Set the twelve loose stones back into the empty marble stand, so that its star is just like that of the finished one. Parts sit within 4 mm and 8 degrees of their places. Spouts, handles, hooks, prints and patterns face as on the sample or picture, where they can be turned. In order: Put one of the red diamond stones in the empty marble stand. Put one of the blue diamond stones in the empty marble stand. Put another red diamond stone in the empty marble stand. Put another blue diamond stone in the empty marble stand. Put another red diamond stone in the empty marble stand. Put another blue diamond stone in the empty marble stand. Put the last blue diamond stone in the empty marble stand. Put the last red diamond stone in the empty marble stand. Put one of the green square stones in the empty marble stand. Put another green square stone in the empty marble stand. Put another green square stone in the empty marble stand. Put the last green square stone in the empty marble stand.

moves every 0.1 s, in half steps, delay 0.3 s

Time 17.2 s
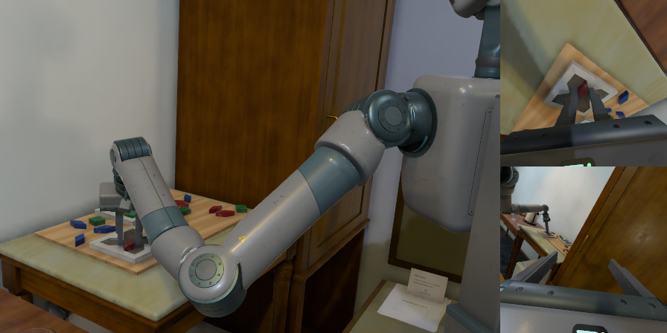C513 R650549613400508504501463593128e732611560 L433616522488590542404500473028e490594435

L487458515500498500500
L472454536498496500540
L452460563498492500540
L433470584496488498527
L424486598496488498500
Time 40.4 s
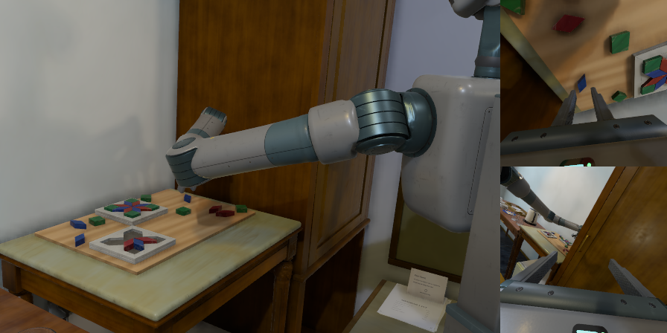C513 R650549613400507504501463593128e732611559 L454613626469591529430499429036e470564522

hold
L500502500500500498500
L500508500
L502518502
L502524502
L502524500502500500500
L500520498
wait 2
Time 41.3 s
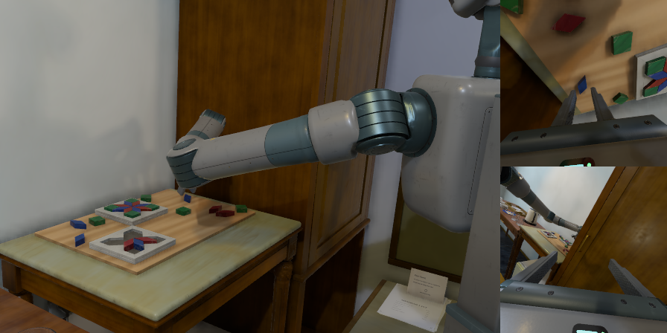C513 R650549613400507504501463593128e732611559 L454617627470591529430500429036e471565522

hold
L502498500500500500463
hold
hold
hold
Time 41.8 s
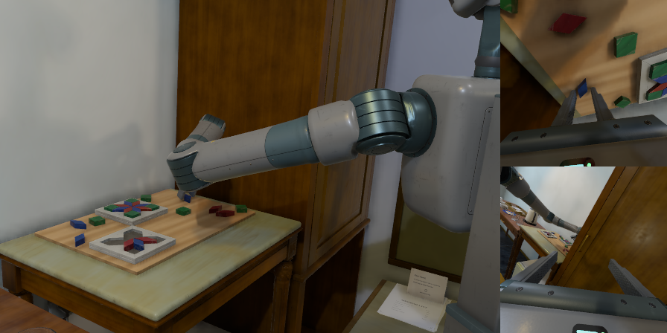C513 R650549613400508504501463593128e732611559 L454619626470591530430500429036e471566522

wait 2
L500480498
L500462494500502500500
L497450476500510500500
L495450452500520500500
L488456425500530500500e457466413
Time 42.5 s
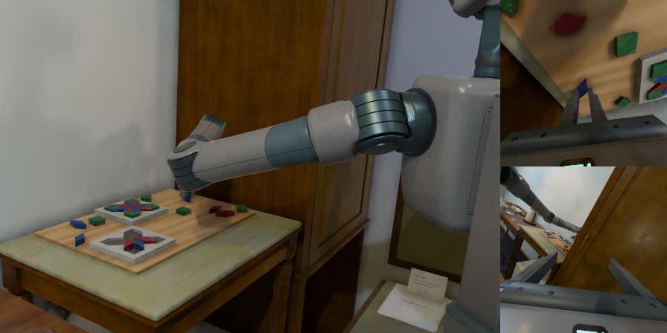C513 R650549613400508504501463593128e732611559 L454618627470591530430500429022e471566522

L485466405500540498500
L484474391500544498500
L484480387500548498500
L487484385500548500500
L486488387500548500500
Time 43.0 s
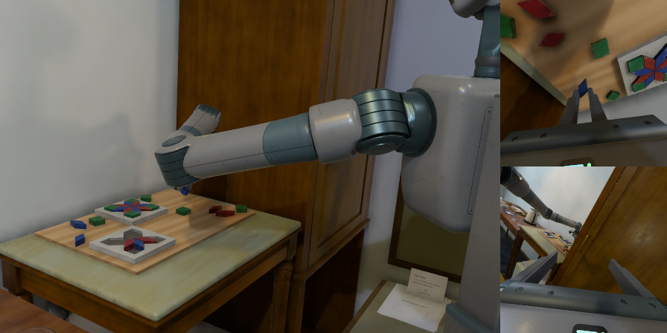C513 R650549613400507504501463593128e732611559 L452609614476591535418500443022e462559504

L487490385498548500500
L487492385498548500500
L485492385500548500500
L487496385500548500500
L487496385500548498500
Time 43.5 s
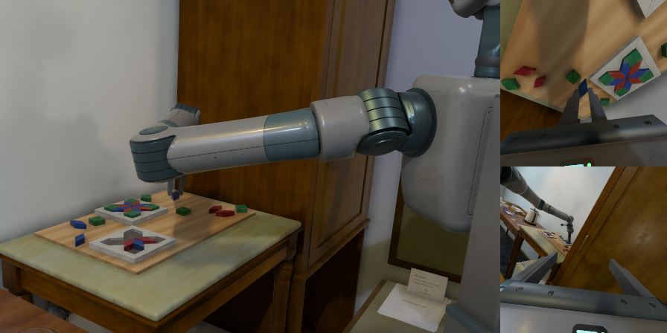C513 R650549613400507504501463593128e732611559 L449607591489591541403500474022e457547476

L487498385500548498500
L485500383500548500500
L485502383500548500500
L485504383500548500500
L487508385500546500500
